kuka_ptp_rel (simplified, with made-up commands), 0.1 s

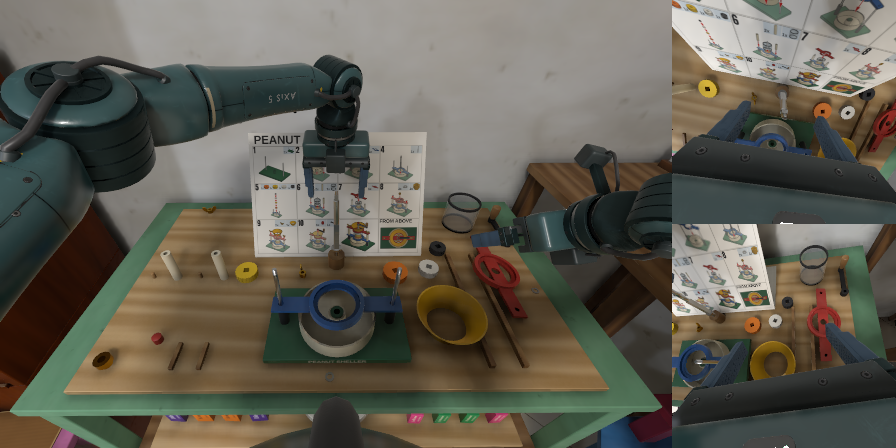R joints 92 81 -92 132 -121 59 49, 461 -285 235, 67 13 -73, 19 -98 0, 110. L joints 104 0 -108 50 -74 80 47, 599 0 231, 14 0 -99, -2 -100 0, 89. Torso joints 373. Base. Head 0 40. Camera 114 0 550, 77 0 -64, 0 -100 0

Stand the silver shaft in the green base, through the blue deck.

L: PTP_REL {A1 -0.20, A2 0.04, A3 -0.11, A4 0.10, A5 -0.13, A6 -0.27, A7 0.09}
L: GRIP(87.5)
